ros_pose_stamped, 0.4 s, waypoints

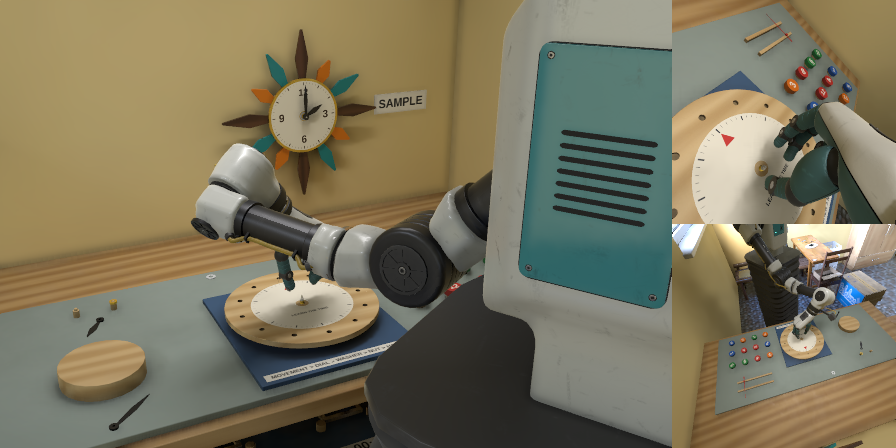R 514 -302 90, -1 0 -100, -35 -94 1, 28, tips 15 24 126, 23 72 127, 6 61 123, -10 40 66, -21 39 59. Base. Camera -109 524 590, 52 -77 -37, -83 -56 0
pose: {position: {x: 0.5136, y: -0.3022, z: 0.0896}, orientation: {x: 0.984, y: -0.177, z: -0.004, w: 0.002}}
gripper: {position: 0.0282}
thumb: {thumb_x: 0.0148, thumb_y: 0.0235, thumb_z: 0.1255}
index: {index_x: 0.0234, index_y: 0.0721, index_z: 0.1275}
middle: {middle_x: 0.0057, middle_y: 0.0614, middle_z: 0.1227}
ring: {ring_x: -0.0102, ring_y: 0.0399, ring_z: 0.0659}
little: {little_x: -0.0213, little_y: 0.0392, little_z: 0.0592}
base: {forward: 0.0000, left: 0.0000, turn_left: 0.000}

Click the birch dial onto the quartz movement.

pose: {position: {x: 0.5143, y: -0.3014, z: 0.0906}, orientation: {x: 0.984, y: -0.177, z: -0.004, w: 0.002}}
gripper: {position: 0.0721}
thumb: {thumb_x: 0.0148, thumb_y: -0.0125, thumb_z: 0.1231}
index: {index_x: 0.0151, index_y: 0.1057, index_z: 0.1237}
middle: {middle_x: 0.0060, middle_y: 0.0435, middle_z: 0.0761}
ring: {ring_x: -0.0103, ring_y: 0.0398, ring_z: 0.0659}
little: {little_x: -0.0209, little_y: 0.0393, little_z: 0.0592}
base: {forward: 0.0000, left: 0.0002, turn_left: 0.000}
